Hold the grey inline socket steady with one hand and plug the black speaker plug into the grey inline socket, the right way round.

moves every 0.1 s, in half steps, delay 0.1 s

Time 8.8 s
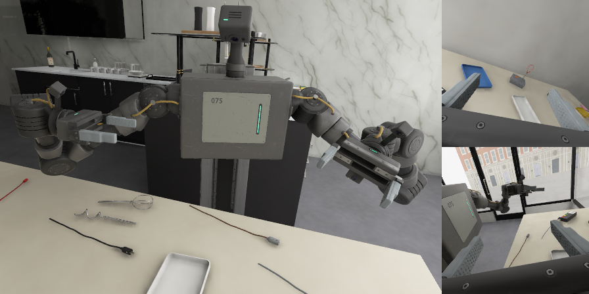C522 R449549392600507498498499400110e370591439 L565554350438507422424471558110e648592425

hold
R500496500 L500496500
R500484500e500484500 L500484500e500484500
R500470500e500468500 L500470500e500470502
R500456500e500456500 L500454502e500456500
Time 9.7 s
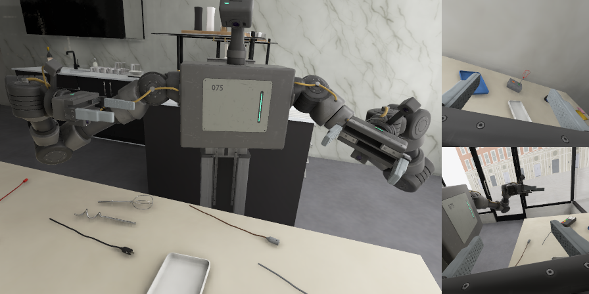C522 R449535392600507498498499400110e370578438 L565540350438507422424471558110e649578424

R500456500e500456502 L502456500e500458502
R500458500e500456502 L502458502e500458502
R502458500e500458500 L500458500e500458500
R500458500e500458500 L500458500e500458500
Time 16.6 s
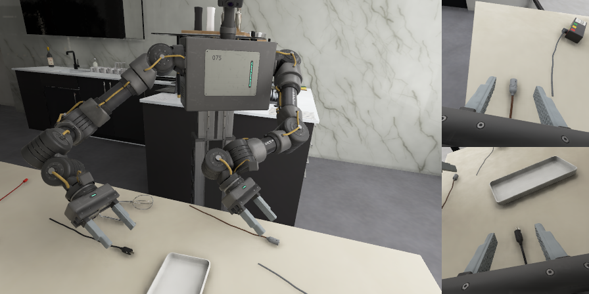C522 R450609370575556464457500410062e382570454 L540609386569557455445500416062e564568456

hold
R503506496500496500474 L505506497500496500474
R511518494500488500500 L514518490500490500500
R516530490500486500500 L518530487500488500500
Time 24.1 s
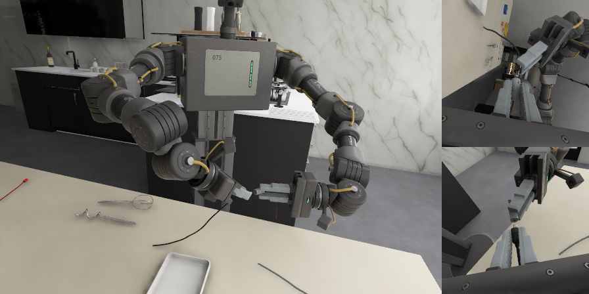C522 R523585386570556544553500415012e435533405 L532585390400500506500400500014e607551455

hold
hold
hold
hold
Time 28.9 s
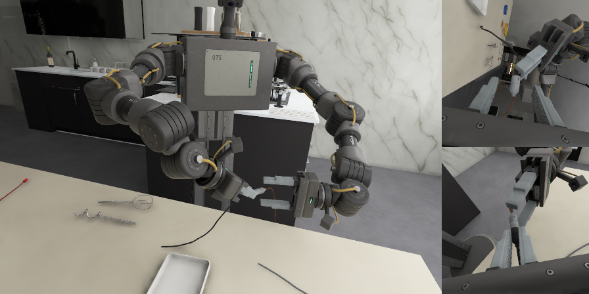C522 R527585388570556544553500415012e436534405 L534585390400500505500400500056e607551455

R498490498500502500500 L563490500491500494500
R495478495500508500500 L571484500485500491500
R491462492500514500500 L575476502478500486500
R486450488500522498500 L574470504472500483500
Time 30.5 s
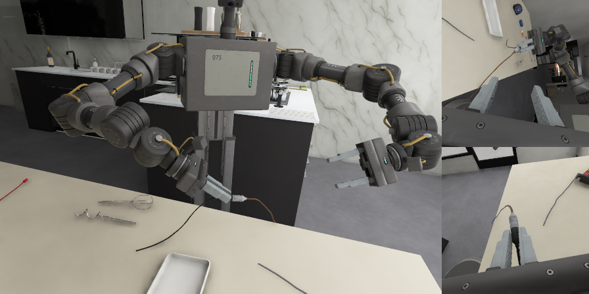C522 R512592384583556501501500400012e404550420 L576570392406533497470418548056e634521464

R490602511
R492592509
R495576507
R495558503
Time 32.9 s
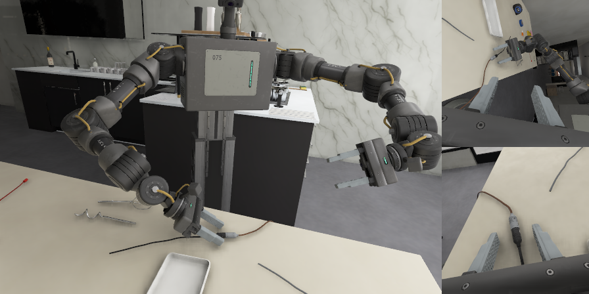C522 R509616386583556501501500400054e405561425 L576570391406533497470418548056e634521464

R478452500
R469440501
R463432502
R459428501
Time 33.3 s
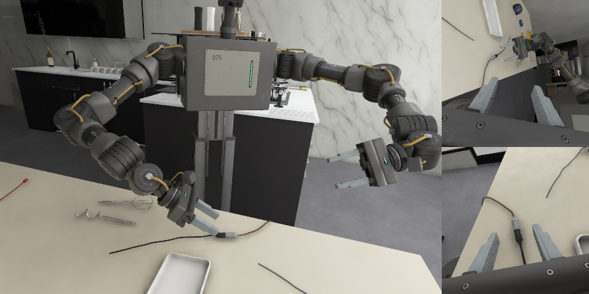C522 R504606386583556501501500400054e399555425 L576570391406533497470418548056e634521464

R464436500
R474456500500500500500
R486476500
R494492501
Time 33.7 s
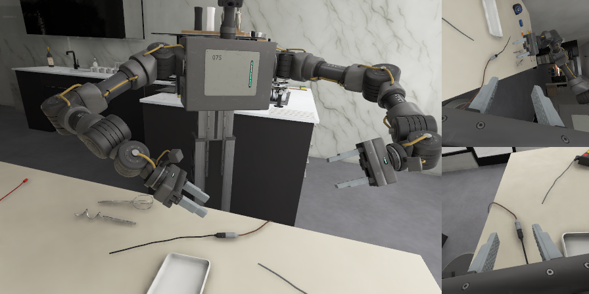C522 R498595386583556500501500400054e393549426 L576570392406533497470418548056e634521464

hold
hold
hold
hold
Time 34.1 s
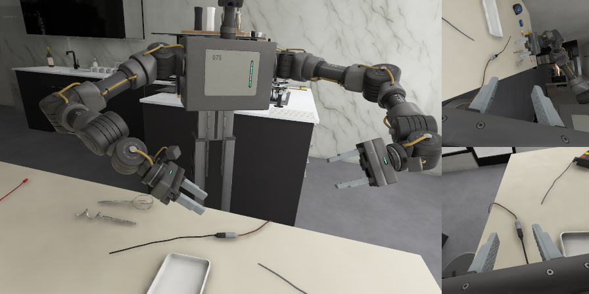C522 R497594386583556501501500400054e393549426 L576570391406533497470418548056e634521464

hold
hold
hold
hold
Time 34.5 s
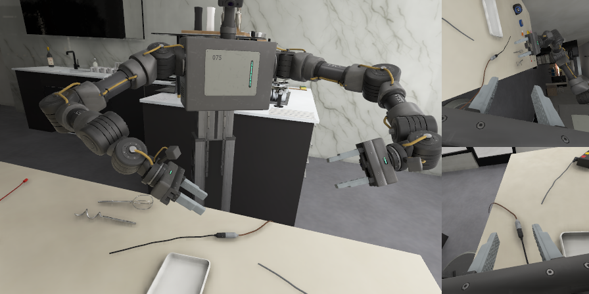C522 R497594386583556501501500400054e393549426 L576570391406533497470418548056e634521464

hold
hold
hold
hold
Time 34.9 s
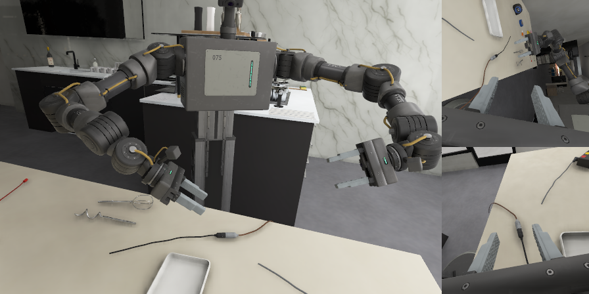C522 R497594386583556501501500400054e393549426 L576570391406533497470418548056e634521464

done
